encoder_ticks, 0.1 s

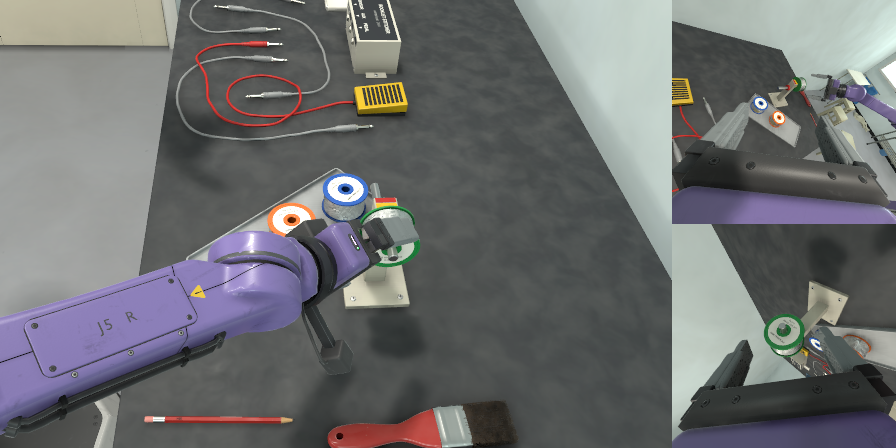R joints 119 26 54 80 139 24 82, 685 -18 168, 52 66 -55, -66 -10 -75, 94. L joints 137 101 80 117 98 76 -12, 460 352 328, 70 -57 -43, -42 -82 40, 94. Torso joints 622. Camera 637 -466 705, 1 67 -74, 100 5 6
3401,2345,2666,2957,3628,2317,2982,94,3611,3196,2962,3381,3160,2914,1917,94,622

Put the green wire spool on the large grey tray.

3362,2297,2676,2897,3632,2309,2985,94,3611,3196,2962,3381,3160,2914,1917,94,622
